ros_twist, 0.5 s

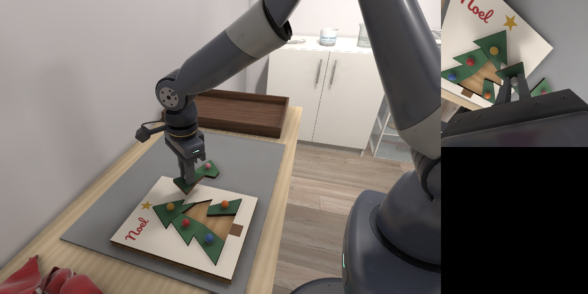R 549 31 83, 1 0 -100, 85 -52 1, 16. Base. Camera 258 456 511, 35 -75 -56, -91 -41 -2

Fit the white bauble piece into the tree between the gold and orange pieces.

twist: {linear: {x: -0.090, y: 0.077, z: -0.039}, angular: {x: -0.01, y: 0.00, z: 0.60}}
gripper: {position: 0.013}
cmd_vel: {linear: {x: 0.000, y: 0.000}, angular: {z: 0.000}}
